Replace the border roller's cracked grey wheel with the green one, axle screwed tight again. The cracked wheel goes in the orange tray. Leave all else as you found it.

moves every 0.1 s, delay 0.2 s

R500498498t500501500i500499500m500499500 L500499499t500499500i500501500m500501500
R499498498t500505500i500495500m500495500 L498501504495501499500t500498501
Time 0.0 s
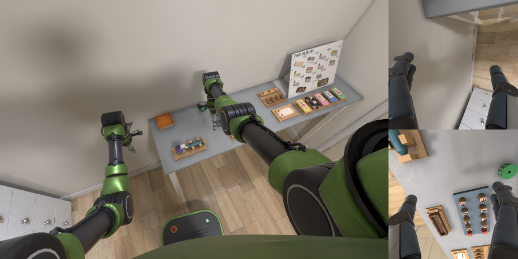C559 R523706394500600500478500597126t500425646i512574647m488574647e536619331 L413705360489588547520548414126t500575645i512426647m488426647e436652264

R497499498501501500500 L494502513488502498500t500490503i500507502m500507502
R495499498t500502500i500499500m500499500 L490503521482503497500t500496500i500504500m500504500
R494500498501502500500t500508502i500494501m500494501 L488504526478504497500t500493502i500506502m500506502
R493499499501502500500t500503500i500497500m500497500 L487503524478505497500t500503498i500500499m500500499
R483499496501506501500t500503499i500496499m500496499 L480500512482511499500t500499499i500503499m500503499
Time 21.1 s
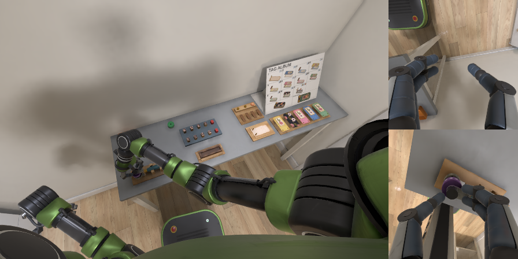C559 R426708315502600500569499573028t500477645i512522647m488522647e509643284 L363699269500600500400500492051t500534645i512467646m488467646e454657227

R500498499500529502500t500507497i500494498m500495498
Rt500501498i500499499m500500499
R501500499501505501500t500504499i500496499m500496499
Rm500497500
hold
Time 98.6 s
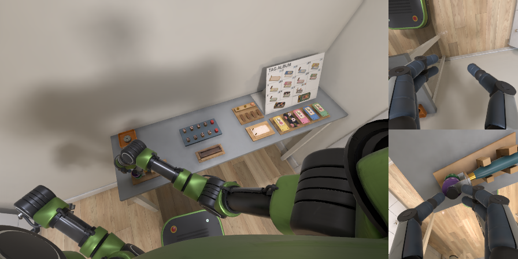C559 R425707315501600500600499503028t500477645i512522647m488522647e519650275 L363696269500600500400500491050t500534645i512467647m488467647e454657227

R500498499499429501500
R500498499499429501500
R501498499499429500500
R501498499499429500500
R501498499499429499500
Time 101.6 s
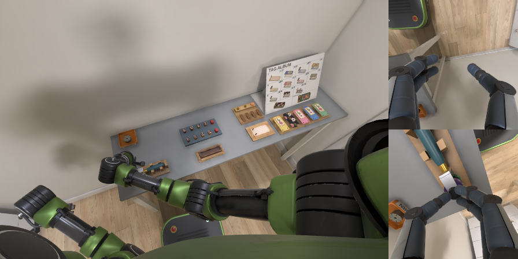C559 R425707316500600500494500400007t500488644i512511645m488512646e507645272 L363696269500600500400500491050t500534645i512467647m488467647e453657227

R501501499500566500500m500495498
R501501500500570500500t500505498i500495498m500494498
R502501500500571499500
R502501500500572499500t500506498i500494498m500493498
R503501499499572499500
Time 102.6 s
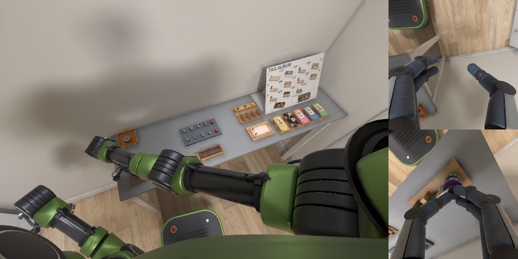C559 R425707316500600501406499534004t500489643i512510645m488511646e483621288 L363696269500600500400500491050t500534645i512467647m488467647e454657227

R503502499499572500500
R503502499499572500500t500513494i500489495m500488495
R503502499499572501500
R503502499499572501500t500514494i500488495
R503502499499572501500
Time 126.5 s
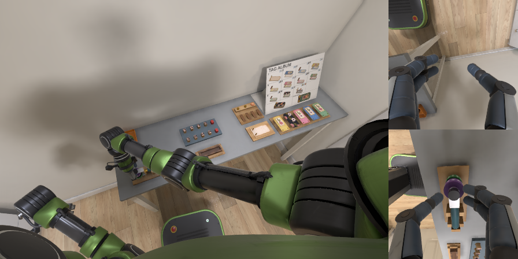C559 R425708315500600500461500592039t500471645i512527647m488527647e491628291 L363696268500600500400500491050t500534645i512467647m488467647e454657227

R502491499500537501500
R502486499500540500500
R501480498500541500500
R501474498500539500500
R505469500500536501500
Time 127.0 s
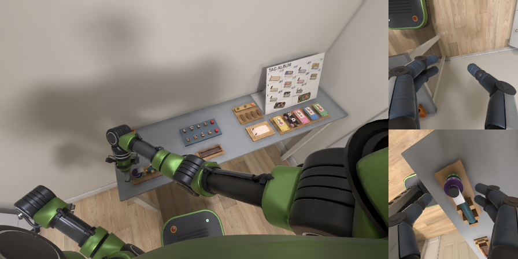C559 R425705315500600501507499600074t500454645i512545646m488545647e499635289 L363696268500600500400500491050t500534645i512467647m488467647e454657227

R512464503500531501500
R524463508500526501500
R537464513499521500500
R548470517499518500500
R554477519500517500500
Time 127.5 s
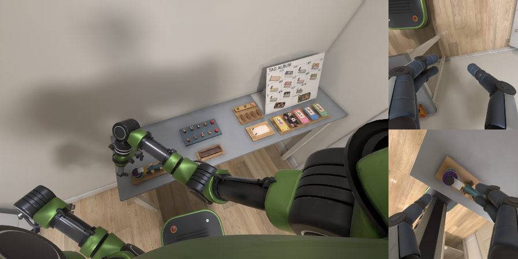C559 R430691317499600501551500586075t500453645i512545646m488545647e510644285 L363696268500600500400500491050t500534645i512467647m488467647e454657227

R551484518500515499500
R542490514500512499500
R528494509500508499500
R515497505
hold
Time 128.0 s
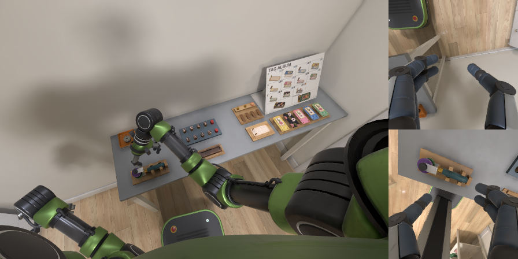C559 R448683324499600500569500572075t500453645i512545646m488545647e522650282 L362696268500600500400500491050t500534645i512467647m488467647e453657227

hold
hold
hold
hold
hold
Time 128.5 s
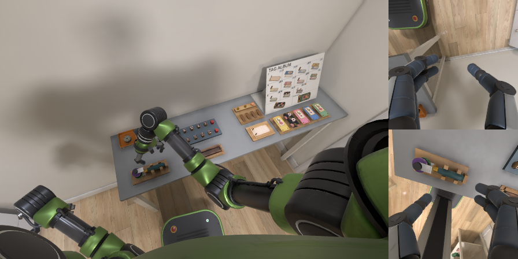C559 R451683325500600500571500571075t500453645i512545646m488545647e525651282 L363696268500600500400500491050t500534645i512467647m488467647e454657227

hold
hold
hold
hold
hold
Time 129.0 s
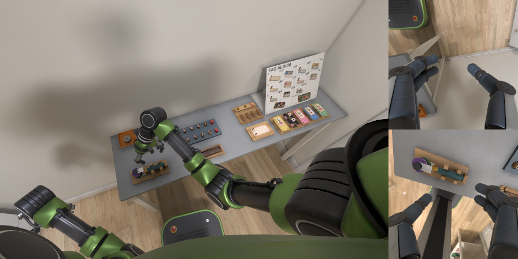C559 R451683325500600500571500571075t500453645i512545646m488545647e525651282 L362696268500600500400500491050t500534645i512467647m488467647e453657227

done
